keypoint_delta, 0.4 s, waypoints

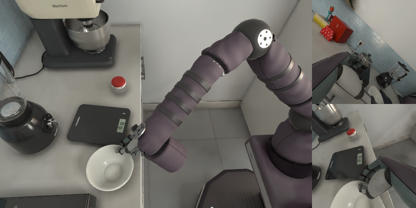R -119 660 290, -80 60 -5, 28 45 85, 0, tips 14 33 139, 21 48 141, 4 49 140, -12 46 136, -27 47 121. L 38 472 -9, -59 20 79, 80 -3 60, 114, tips 15 24 137, 21 -109 141, 4 -109 141, -13 -110 136, -28 -111 118. Camera 712, 1 81 59, 100 -1 0

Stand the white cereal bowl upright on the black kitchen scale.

R500491499501502504499498497t504526490i498485493m500494497r501496498l500500500 L500500500500500500500500500
